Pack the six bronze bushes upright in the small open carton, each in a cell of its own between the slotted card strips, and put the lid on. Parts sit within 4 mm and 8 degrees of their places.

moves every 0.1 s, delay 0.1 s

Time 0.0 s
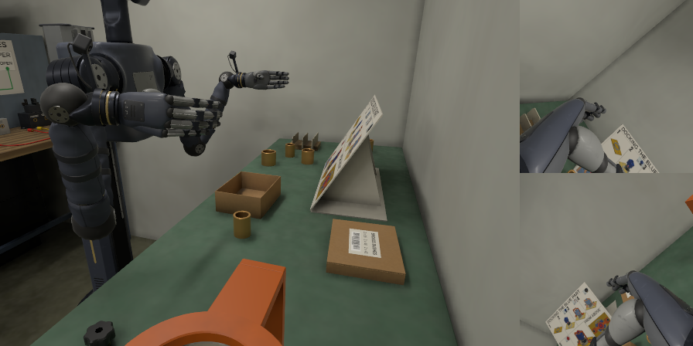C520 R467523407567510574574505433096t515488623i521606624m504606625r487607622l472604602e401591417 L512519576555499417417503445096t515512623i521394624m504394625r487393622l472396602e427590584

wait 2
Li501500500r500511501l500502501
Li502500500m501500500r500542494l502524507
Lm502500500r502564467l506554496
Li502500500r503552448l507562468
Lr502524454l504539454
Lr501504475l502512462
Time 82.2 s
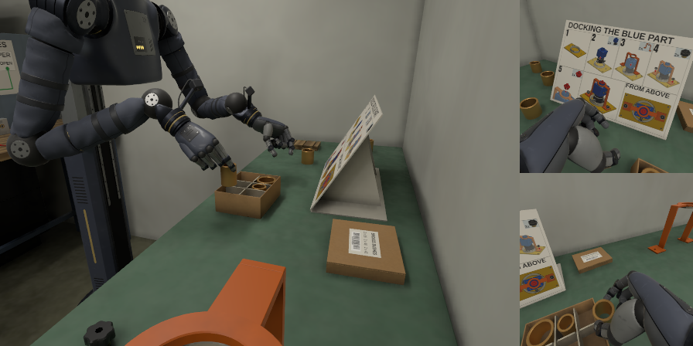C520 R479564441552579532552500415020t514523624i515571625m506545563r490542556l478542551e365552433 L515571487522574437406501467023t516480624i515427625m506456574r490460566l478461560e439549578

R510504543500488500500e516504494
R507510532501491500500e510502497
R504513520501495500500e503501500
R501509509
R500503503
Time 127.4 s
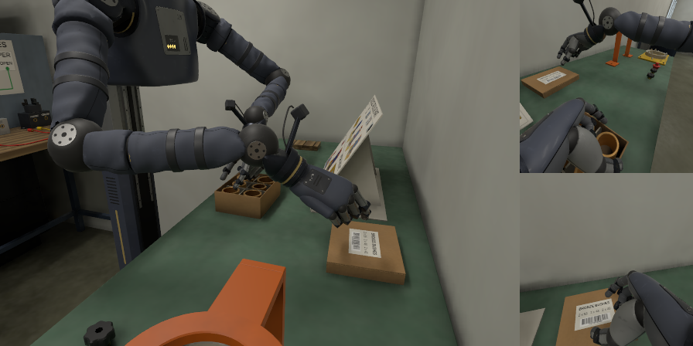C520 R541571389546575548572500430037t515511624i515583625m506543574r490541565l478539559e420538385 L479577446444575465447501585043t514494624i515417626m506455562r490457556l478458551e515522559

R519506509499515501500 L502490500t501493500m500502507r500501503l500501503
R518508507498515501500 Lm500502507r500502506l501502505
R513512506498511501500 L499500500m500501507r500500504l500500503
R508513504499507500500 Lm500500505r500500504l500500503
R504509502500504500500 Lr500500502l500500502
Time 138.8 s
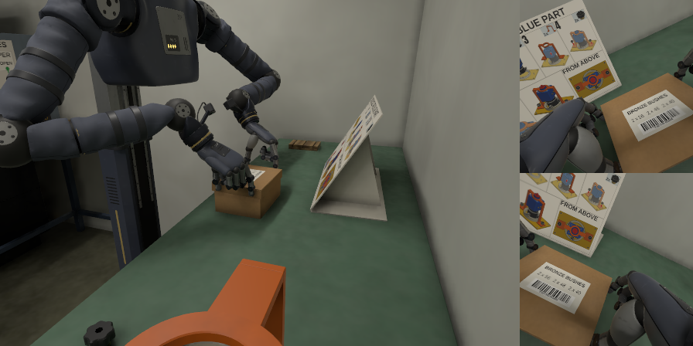C520 R482579434507597525593502464049t513504624i514593626m506543572r490541564l479539558e388536386 L498580478488596473406498535050t512498625i514409625m506457573r490460564l478461559e506524576

R500506501501500498500 L499504498
R501506502 L500505499500501499500
R501505502 L500505499
R501505502 L499505499
R501506501 L499505498
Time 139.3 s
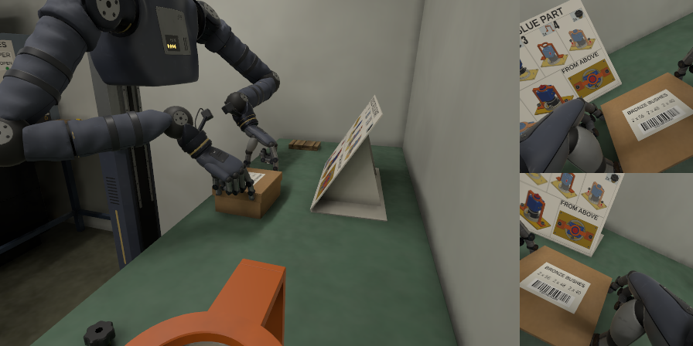C520 R482582434510596526593500464049t513504624i514593626m506543572r490541564l479539558e385536387 L499582478490596475406500535050t513498625i514409626m506457573r490460564l478461559e505525575

R500506502 L499505498
L499503498
R500501502
hold
hold
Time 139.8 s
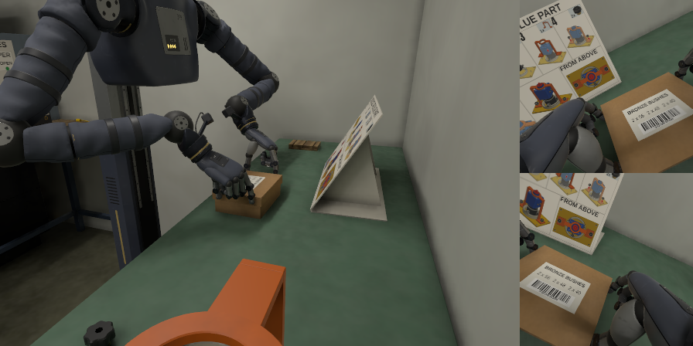C520 R482584434510596526593500464049t513504624i514593626m506543572r490541564l479539558e385536387 L499584478490596475406500535050t512498625i514409625m506457573r490460564l478461559e505526575

R498499495i501499500 L501499505m500500499l501499499
R496496489t502499500 L503496511
R497484491t501498500m500500501r500500501 L503484509t502501500i501499500m500500501r500500501l501500500
R498471497t500497500i500501500m500500502l500500501e505490486 L502471504t500502500i500498500m500500502l500500501e508488504
R499467499r500500502e508491487 L501467501t500502500r500500502e510487501
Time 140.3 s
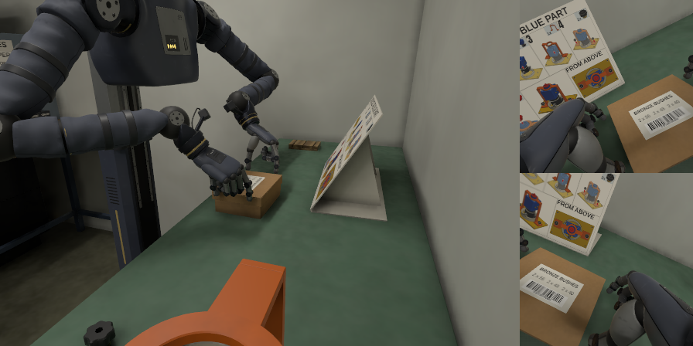C520 R481579431510596526594500465050t515503624i515592626m506543573r490541565l479539558e384533384 L500579481490596474407500536051t515498625i515408626m506457573r490460565l479461558e505523579

R500471499 L500471500l500500501e508490499
R501482499 L500483500
R500494500 L500494501
hold
L500500500
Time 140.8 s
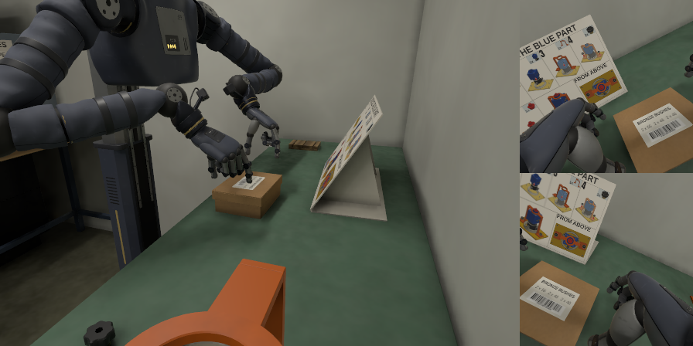C520 R481569431510596526594500465052t514501624i515593626m506543574r490541566l479539559e387530380 L500569481490596475407500536053t515500625i515407626m506457574r490460566l479461559e508519579

hold
hold
hold
hold
hold
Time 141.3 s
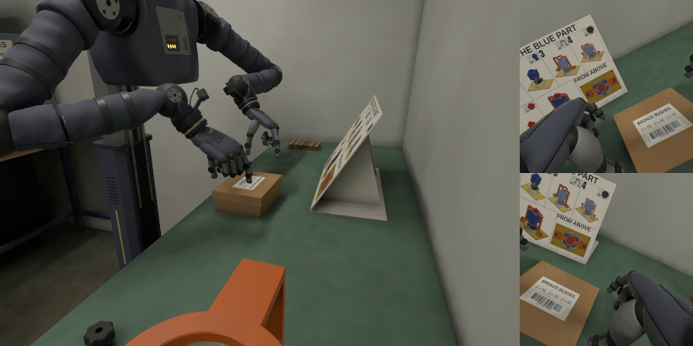C520 R481569431510596526594500465052t514501624i515593626m506543574r490541566l479539559e387530380 L500569481490596475407500536053t515500625i515407626m506457574r490460566l479461559e508519579

hold
hold
hold
hold
hold
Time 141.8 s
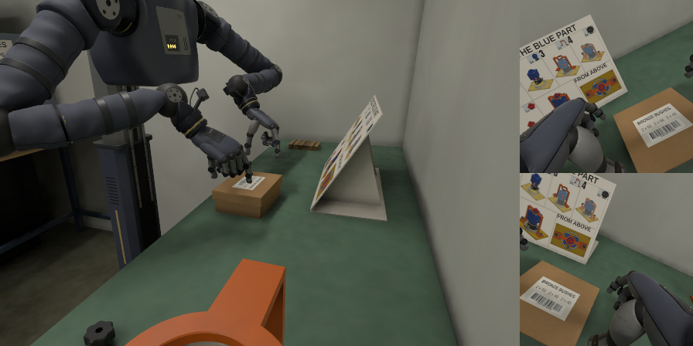C520 R481569431510596526594500465052t514501624i515593626m506543574r490541566l479539559e387530380 L500569481490596475407500536053t515500625i515407626m506457574r490460566l479461559e508519579

done
